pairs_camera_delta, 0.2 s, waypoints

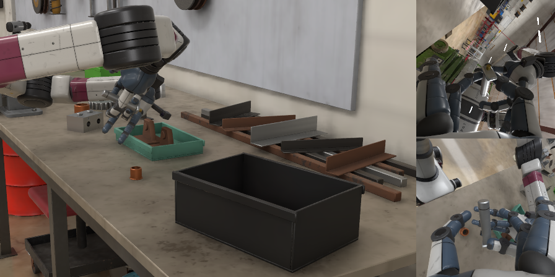R -224 -91 1438, -59 51 62, 6 -74 67, 52, tips 0 -37 146, 23 90 138, 0 33 149, -23 96 135. L -184 -78 1457, -6 29 -96, 55 -79 -27, 11, tips 0 17 143, 23 -89 140, 0 -11 146, -23 -86 141. Camera 470, 1 -97 -25

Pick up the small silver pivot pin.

R: position x=+0 y=+0 z=+0 rotation rx=+0.0 ry=+0.1 rz=+0.0 grip=+73 thumb thumb_x=+0 thumb_y=-37 thumb_z=+0 index index_x=+0 index_y=+12 index_z=-9 middle middle_x=+0 middle_y=+37 middle_z=-1 ring ring_x=+0 ring_y=+6 ring_z=-5 | L: position x=+0 y=+0 z=+0 rotation rx=-0.1 ry=+0.0 rz=+0.1 grip=-10 thumb thumb_x=+0 thumb_y=-20 thumb_z=-9 index index_x=+0 index_y=-1 index_z=+0 middle middle_x=+0 middle_y=+36 middle_z=-23 ring ring_x=+0 ring_y=+5 ring_z=+3
